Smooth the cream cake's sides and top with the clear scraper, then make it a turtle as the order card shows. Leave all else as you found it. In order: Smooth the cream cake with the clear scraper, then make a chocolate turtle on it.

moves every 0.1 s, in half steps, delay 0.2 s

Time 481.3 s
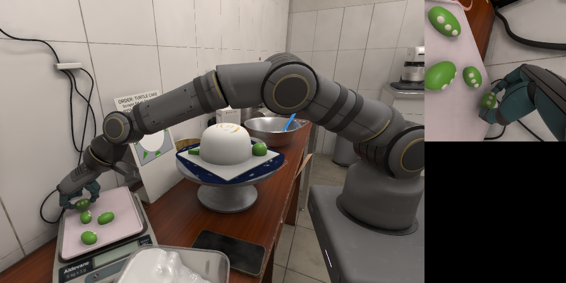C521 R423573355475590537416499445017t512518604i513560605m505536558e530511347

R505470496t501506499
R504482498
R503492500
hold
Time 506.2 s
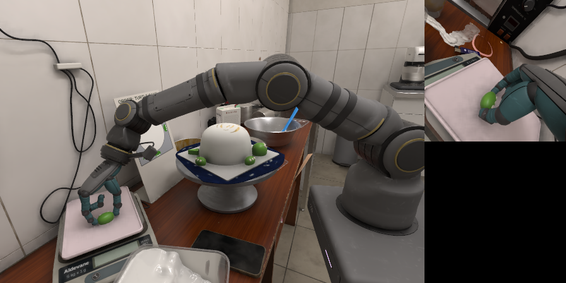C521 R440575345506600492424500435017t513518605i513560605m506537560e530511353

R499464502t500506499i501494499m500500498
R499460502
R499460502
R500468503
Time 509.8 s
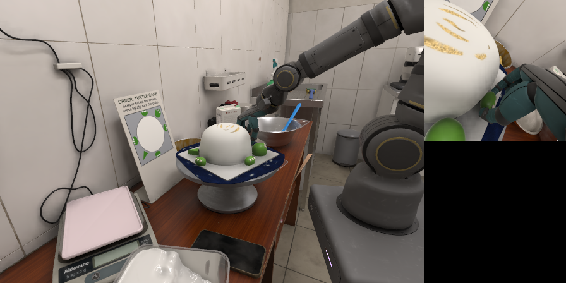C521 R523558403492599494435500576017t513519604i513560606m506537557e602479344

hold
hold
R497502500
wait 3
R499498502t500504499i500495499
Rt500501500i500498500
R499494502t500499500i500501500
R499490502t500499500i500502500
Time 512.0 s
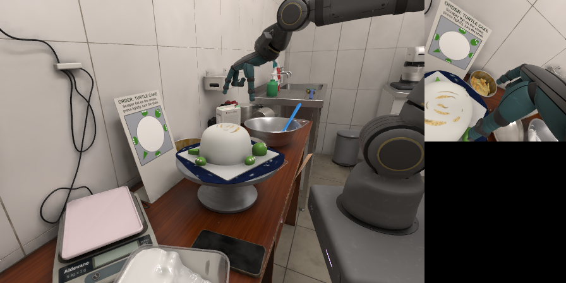C521 R516520398480598496434490575059t513490604i513588604m506537562e610482339

hold
hold
hold
hold
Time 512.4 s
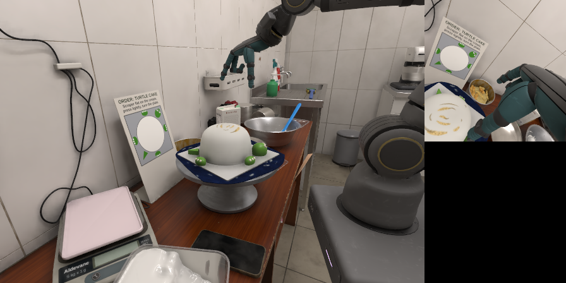C521 R515514396477597497434487574060t513490603i513589604m506537562e611483339

hold
hold
hold
hold
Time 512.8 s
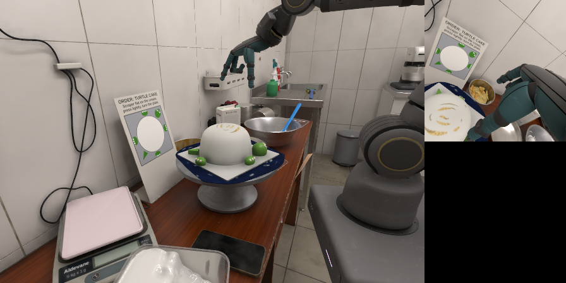C521 R515514396477597496434487574060t513490603i513589604m506537562e611483339

hold
hold
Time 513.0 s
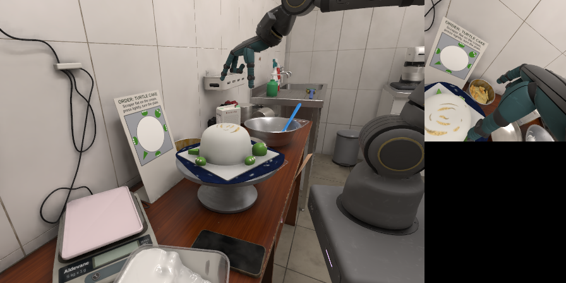C521 R515514396477597496434487574060t513490603i513589604m506537562e611483339

hold
hold
hold
hold
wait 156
done
